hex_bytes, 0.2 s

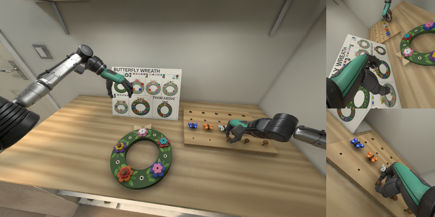R 308 431 309, -1 100 0, -5 0 100, 5, tips 15 32 124, 16 60 125, 6 44 67, -10 40 59, -21 39 54. L -223 303 484, 0 100 0, -100 0 -9, 78, tips 15 0 124, 21 -93 125, 4 -93 125, -12 -93 122, -27 -91 108. Base. Head 3 32. Camera 481, 0 63 78, 100 1 0

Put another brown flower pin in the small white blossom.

8008037AB800800800FFF8008008008008008008018017EA80180C7F97FB80E7E6800800800800800800303800800800800800800800800800800800800800800800800800800800800
